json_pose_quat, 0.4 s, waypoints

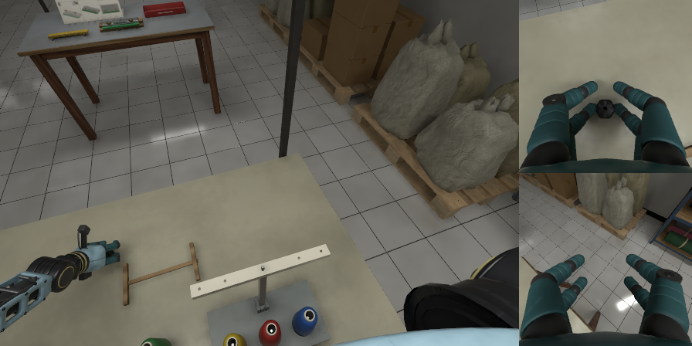R 181 -611 394, 46 -59 -66, -79 -62 0, 55, tips 19 -36 131, 19 36 131, -19 36 131, -19 -36 131. L 570 300 32, 56 -18 -81, -31 -95 0, 20, tips 18 18 131, 19 -18 131, -19 -20 132, -19 20 132. Base. Camera 123 -27 782, 59 -22 -78, -35 -94 0
{"right": {"position": [0.181, -0.611, 0.394], "rotation": [0.181, 0.819, -0.399, 0.371], "gripper": 0.055, "thumb": [0.019, -0.036, 0.131], "index": [0.019, 0.036, 0.131], "middle": [-0.019, 0.036, 0.131], "ring": [-0.019, -0.036, 0.131]}, "left": {"position": [0.570, 0.300, 0.032], "rotation": [0.049, 0.940, -0.148, 0.303], "gripper": 0.020, "thumb": [0.018, 0.018, 0.131], "index": [0.019, -0.018, 0.131], "middle": [-0.019, -0.020, 0.132], "ring": [-0.019, 0.020, 0.132]}, "base": [0.000, 0.000, 0.000]}

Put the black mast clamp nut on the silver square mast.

{"right": {"gripper": 0.056}, "left": {"position": [0.542, 0.267, 0.078], "rotation": [0.070, 0.928, -0.213, 0.298], "thumb": [0.019, 0.019, 0.131], "index": [0.019, -0.019, 0.131], "middle": [-0.019, -0.012, 0.129], "ring": [-0.019, 0.013, 0.129]}}
